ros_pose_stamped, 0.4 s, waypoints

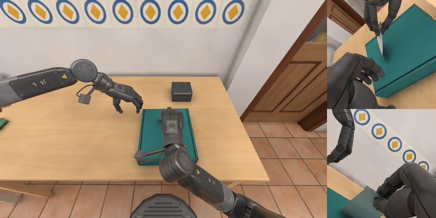R 422 -10 157, 73 2 -69, 68 3 73, 0, tips 15 40 124, 20 51 126, 4 52 125, -12 46 120, -28 49 109. L 458 149 157, 5 1 -100, -9 100 0, 55, tips 15 -12 124, 21 -82 126, 4 -82 125, -13 -82 122, -27 -84 110. Base. Head 0 46. Camera 94 1 574, 66 0 -75, 0 -100 0
right_pose: {position: {x: 0.4221, y: -0.0102, z: 0.1571}, orientation: {x: 0.637, y: 0.661, z: 0.284, w: 0.277}}
right_gripper: {position: 0.0000}
right_thumb: {thumb_x: 0.0151, thumb_y: 0.0405, thumb_z: 0.1240}
right_index: {index_x: 0.0203, index_y: 0.0513, index_z: 0.1256}
right_middle: {middle_x: 0.0042, middle_y: 0.0515, middle_z: 0.1255}
right_ring: {ring_x: -0.0124, ring_y: 0.0460, ring_z: 0.1205}
right_little: {little_x: -0.0275, little_y: 0.0490, little_z: 0.1093}
left_pose: {position: {x: 0.4577, y: 0.1491, z: 0.1565}, orientation: {x: -0.044, y: 0.999, z: 0.001, w: 0.026}}
left_gripper: {position: 0.0551}
left_thumb: {thumb_x: 0.0155, thumb_y: -0.0120, thumb_z: 0.1245}
left_index: {index_x: 0.0209, index_y: -0.0821, index_z: 0.1257}
left_middle: {middle_x: 0.0040, middle_y: -0.0820, middle_z: 0.1249}
left_ring: {ring_x: -0.0129, ring_y: -0.0824, ring_z: 0.1218}
left_little: {little_x: -0.0273, little_y: -0.0840, little_z: 0.1096}
base: {forward: 0.0000, left: 0.0000, turn_left: 0.000}
head: {pan: 0.000, tilt: 0.798}

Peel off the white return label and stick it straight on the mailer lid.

right_pose: {position: {x: 0.4081, y: -0.0101, z: 0.1412}, orientation: {x: 0.636, y: 0.659, z: 0.286, w: 0.280}}
right_thumb: {thumb_x: 0.0162, thumb_y: 0.0503, thumb_z: 0.1199}
right_index: {index_x: 0.0198, index_y: 0.0433, index_z: 0.1223}
right_middle: {middle_x: 0.0042, middle_y: 0.0483, middle_z: 0.1237}
right_little: {little_x: -0.0277, little_y: 0.0490, little_z: 0.1093}
left_pose: {position: {x: 0.4578, y: 0.1492, z: 0.1564}, orientation: {x: -0.044, y: 0.999, z: 0.002, w: 0.026}}
left_thumb: {thumb_x: 0.0159, thumb_y: -0.0119, thumb_z: 0.1242}
left_index: {index_x: 0.0209, index_y: -0.0820, index_z: 0.1258}
left_middle: {middle_x: 0.0041, middle_y: -0.0813, middle_z: 0.1249}
left_ring: {ring_x: -0.0129, ring_y: -0.0826, ring_z: 0.1218}
left_little: {little_x: -0.0273, little_y: -0.0842, little_z: 0.1096}
base: {forward: 0.0000, left: 0.0001, turn_left: 0.000}
